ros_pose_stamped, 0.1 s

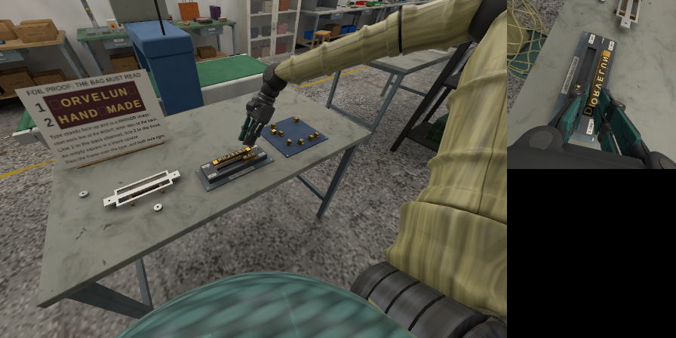R 683 -216 104, -10 49 -87, 98 22 1, 19. Base. Camera 126 -30 541, 65 -25 -72, -36 -93 0
pose: {position: {x: 0.6826, y: -0.2164, z: 0.1037}, orientation: {x: -0.603, y: -0.755, z: -0.163, w: 0.199}}
gripper: {position: 0.0190}
base: {forward: 0.0000, left: 0.0000, turn_left: 0.000}

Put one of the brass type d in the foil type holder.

pose: {position: {x: 0.6544, y: -0.1768, z: 0.0983}, orientation: {x: -0.608, y: -0.751, z: -0.162, w: 0.202}}
gripper: {position: 0.0002}
